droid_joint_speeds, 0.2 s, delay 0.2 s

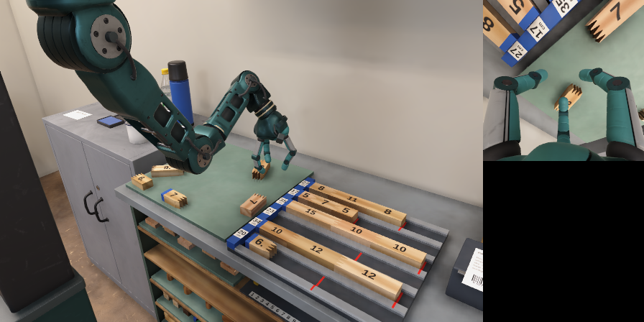R joints -9 28 89 -40 -103 -119, 542 3 88, -1 0 -100, -39 92 0, 58, tips 0 -38 152, 32 19 153, -32 19 152. Torso joints 737. Base. Camera -181 -561 579, 64 61 -46, 67 -74 -5

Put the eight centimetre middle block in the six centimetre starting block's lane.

[-0.22, 0.25, -0.66, 0.01, 0.18, 0.44, 0.60, 0.000, 0.000, 0.000, 0.000, 0.000, 0.000, 0.000, 0.000, 0.000, 0.000, 0.000, 0.000, 0.00]
